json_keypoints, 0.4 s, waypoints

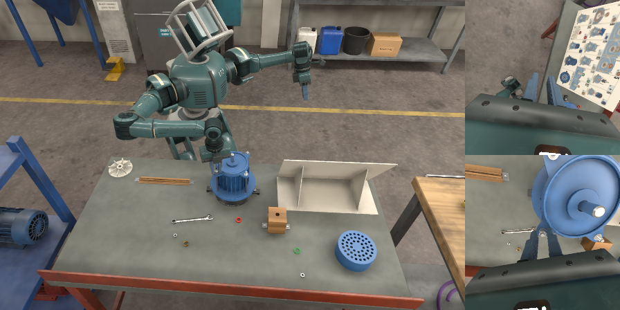R 452 -199 966, 0 -1 -100, 36 93 0, 19. L 416 311 1087, 26 6 -96, 76 -63 17, 19. Base. Camera 1162 -620 1839, -59 42 -69, 59 81 -1
{"right": {"points": [451.3, -198.7, 1085.9, 444.6, -217.4, 965.9, 458.5, -181.2, 965.8]}, "left": {"points": [384.2, 303.8, 1202.6, 430.6, 299.3, 1090.3, 401.0, 323.7, 1083.9]}, "base": [0.0, 0.0, 0.000]}

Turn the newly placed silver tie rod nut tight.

{"right": {"points": [450.7, -199.1, 1085.6, 453.1, -218.1, 965.6, 449.3, -180.9, 965.5]}, "left": {"points": [385.2, 302.8, 1202.8, 430.4, 298.3, 1090.0, 400.9, 322.8, 1083.9]}, "base": [0.3, 0.4, 0.001]}
